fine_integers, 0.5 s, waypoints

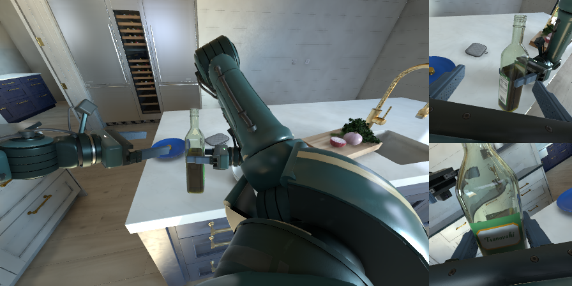R 364 -350 172, 85 52 -2, 50 -82 -29, 62. L 415 -249 260, -9 -94 -32, -100 10 0, 110. Camera 81 -74 473, 48 -69 -54, -82 -57 0
36428,-34954,17193,-18915,-2469,-17117,6151,41492,-24881,25980,13627,-15034,9706,11000

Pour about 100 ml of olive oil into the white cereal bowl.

24671,-37805,16521,-18436,-160,-15908,5154,39171,-25400,29491,11633,-16256,8181,11000
